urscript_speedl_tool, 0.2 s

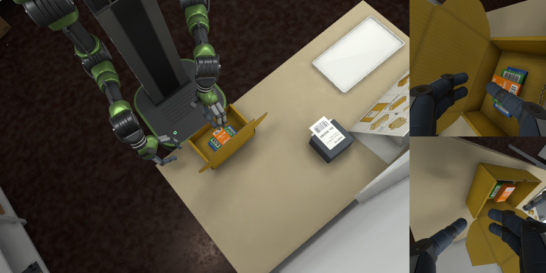R -310 1371 395, 71 71 3, 36 -39 84, 31, tips 0 -24 146, 12 23 147, -12 23 147. L -147 1365 493, 26 58 -77, -62 71 32, 26, tips 0 21 144, 12 -22 146, -12 -21 146. Base. Camera 2334, -13 94 31, 99 14 0

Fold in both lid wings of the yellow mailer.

speedl(in_tool([-0.221, -0.079, 0.020, -0.46, 0.38, -1.24]), a=5) # right
rq_move(190) # right
set_thumb([0.000, 0.000, 0.000]) # right
set_index([0.000, 0.000, 0.000]) # right
set_middle([0.000, 0.000, 0.000]) # right
speedl(in_tool([-0.092, -0.057, -0.013, 0.11, 0.54, 1.15]), a=5) # left
rq_move(193) # left
set_thumb([0.000, 0.040, 0.012]) # left
set_index([0.000, -0.024, 0.010]) # left
set_middle([0.000, -0.028, 0.009]) # left
set_base([0.000, 0.000, 0.00])
